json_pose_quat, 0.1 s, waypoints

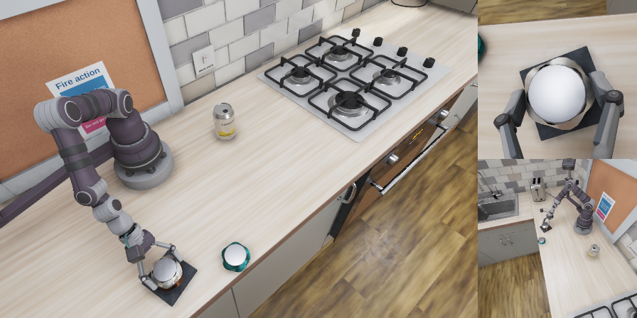R 320 -144 50, 56 6 -83, 11 -99 0, 63. Camera 600 -148 671, -48 42 -77, 71 71 -5
{"arm": {"position": [0.320, -0.144, 0.050], "rotation": [0.018, -0.954, -0.050, -0.294], "gripper": 0.063}}

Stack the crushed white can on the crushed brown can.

{"arm": {"position": [0.321, -0.144, 0.050], "rotation": [0.018, -0.954, -0.055, -0.295], "gripper": 0.092}}
